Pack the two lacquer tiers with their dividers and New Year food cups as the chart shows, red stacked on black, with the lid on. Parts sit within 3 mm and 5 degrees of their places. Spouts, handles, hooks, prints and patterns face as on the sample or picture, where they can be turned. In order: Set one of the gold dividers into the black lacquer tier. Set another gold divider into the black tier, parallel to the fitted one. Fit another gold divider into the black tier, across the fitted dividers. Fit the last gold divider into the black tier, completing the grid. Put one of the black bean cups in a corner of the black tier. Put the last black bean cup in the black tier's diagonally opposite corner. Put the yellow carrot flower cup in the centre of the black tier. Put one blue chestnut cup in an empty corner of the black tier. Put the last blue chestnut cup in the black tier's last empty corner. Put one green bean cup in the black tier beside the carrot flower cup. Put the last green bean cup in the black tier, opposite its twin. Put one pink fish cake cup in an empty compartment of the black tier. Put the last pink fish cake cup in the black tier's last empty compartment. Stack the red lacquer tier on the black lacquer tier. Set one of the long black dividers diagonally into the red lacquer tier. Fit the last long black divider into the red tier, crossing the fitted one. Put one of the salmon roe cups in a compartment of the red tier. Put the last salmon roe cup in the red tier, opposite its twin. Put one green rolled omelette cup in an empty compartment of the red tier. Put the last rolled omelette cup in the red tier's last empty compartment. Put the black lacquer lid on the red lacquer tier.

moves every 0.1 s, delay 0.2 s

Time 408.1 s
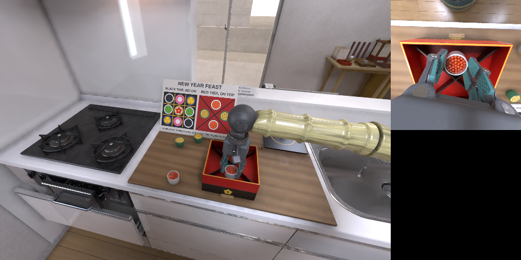C537 R534632361500600500411500546048e648576320

hold
hold
hold
R499500500
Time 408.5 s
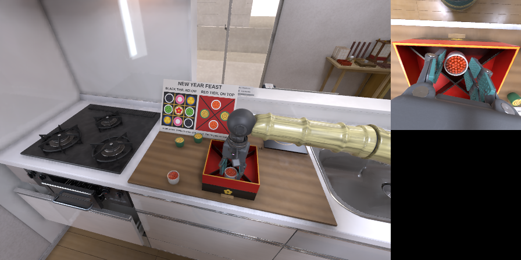C537 R534634361500600500411500545053e648576320

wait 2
R500495500
R500488500
R497481500
R491476501500500500505e494491506
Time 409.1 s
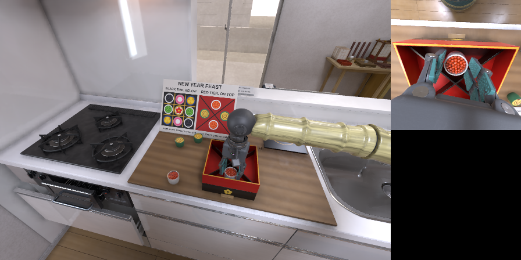C537 R534633361500600500411500545053e648576320

R476478503
R461484505
R451489506e461493533
R448494506e457495533
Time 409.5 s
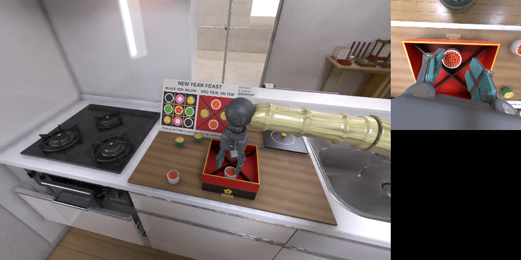C537 R527623362500600500411500545058e639570327

R448498505e456498531
R450500506e455497528
R449503506e455501526
R449507506e453503524
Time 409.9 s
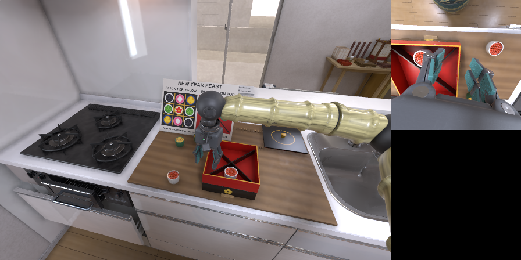C537 R508620364501600500411500545058e625568338

R452515505e454506521
R457522505e460510517
R468528504e470516512
R480529502e481516507
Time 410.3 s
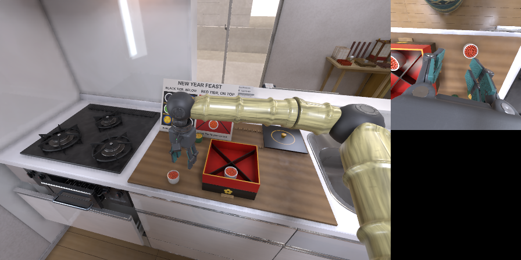C537 R486624367501600500411501545058e605569349

R492524501e492513504
R498516500e497511501
R500507500
hold
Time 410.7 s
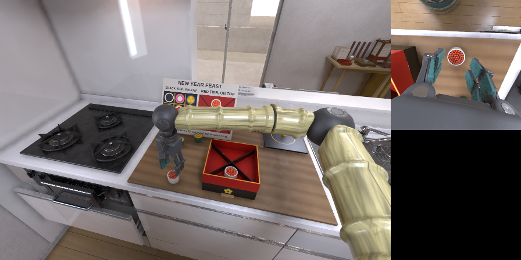C537 R476636368501600500411501545058e595576352

R500500500
hold
hold
hold
